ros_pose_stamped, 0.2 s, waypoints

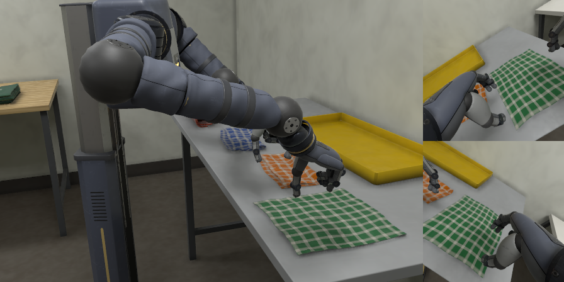R 436 -337 130, -6 21 -98, 92 40 3, 61, tips 15 9 124, 24 85 125, 6 84 125, -10 40 66, -22 39 59. L 371 -136 130, 8 -21 -98, -98 -22 -3, 60, tips 15 -9 125, 24 -84 125, 7 -85 125, -10 -40 66, -21 -39 59. Base. Camera 271 -1204 530, -5 95 -32, 100 4 -4
right_pose: {position: {x: 0.4361, y: -0.3368, z: 0.1303}, orientation: {x: -0.542, y: -0.833, z: -0.071, w: 0.083}}
right_gripper: {position: 0.0607}
right_thumb: {thumb_x: 0.0150, thumb_y: 0.0088, thumb_z: 0.1241}
right_index: {index_x: 0.0236, index_y: 0.0848, index_z: 0.1248}
right_middle: {middle_x: 0.0061, middle_y: 0.0842, middle_z: 0.1252}
right_ring: {ring_x: -0.0102, ring_y: 0.0399, ring_z: 0.0660}
right_little: {little_x: -0.0217, little_y: 0.0393, little_z: 0.0594}
left_pose: {position: {x: 0.3710, y: -0.1359, z: 0.1297}, orientation: {x: 0.774, y: -0.623, z: 0.095, w: 0.057}}
left_gripper: {position: 0.0603}
left_thumb: {thumb_x: 0.0147, thumb_y: -0.0090, thumb_z: 0.1245}
left_index: {index_x: 0.0242, index_y: -0.0840, index_z: 0.1255}
left_middle: {middle_x: 0.0065, middle_y: -0.0846, middle_z: 0.1254}
left_ring: {ring_x: -0.0102, ring_y: -0.0405, ring_z: 0.0660}
left_little: {little_x: -0.0213, little_y: -0.0388, little_z: 0.0592}
base: {forward: 0.0000, left: 0.0000, turn_left: 0.000}

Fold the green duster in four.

right_pose: {position: {x: 0.4384, y: -0.3372, z: 0.1288}, orientation: {x: -0.542, y: -0.833, z: -0.070, w: 0.084}}
right_gripper: {position: 0.0608}
right_thumb: {thumb_x: 0.0151, thumb_y: 0.0089, thumb_z: 0.1241}
right_index: {index_x: 0.0237, index_y: 0.0840, index_z: 0.1248}
right_middle: {middle_x: 0.0058, middle_y: 0.0849, middle_z: 0.1247}
right_ring: {ring_x: -0.0102, ring_y: 0.0398, ring_z: 0.0660}
right_little: {little_x: -0.0213, little_y: 0.0393, little_z: 0.0588}
left_pose: {position: {x: 0.3733, y: -0.1363, z: 0.1290}, orientation: {x: 0.774, y: -0.623, z: 0.094, w: 0.058}}
left_gripper: {position: 0.0605}
left_thumb: {thumb_x: 0.0149, thumb_y: -0.0087, thumb_z: 0.1248}
left_ring: {ring_x: -0.0102, ring_y: -0.0406, ring_z: 0.0662}
left_little: {little_x: -0.0212, little_y: -0.0387, little_z: 0.0593}
base: {forward: 0.0437, left: 0.0000, turn_left: 0.000}
